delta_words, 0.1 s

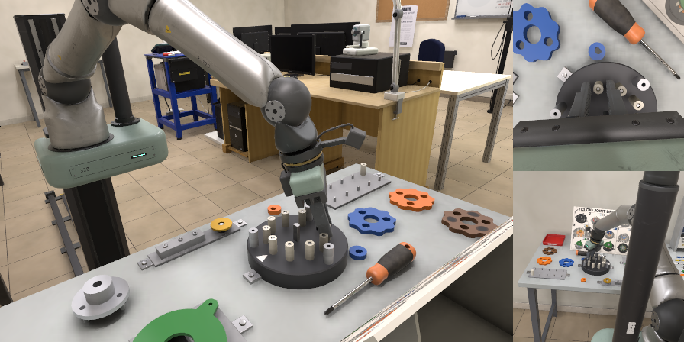R 99 331 504, 28 96 -4, -16 0 -99, 23. Base. Camera 389, -2 40 92, 100 6 0

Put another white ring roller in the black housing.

R right 0 open 5 B500500500
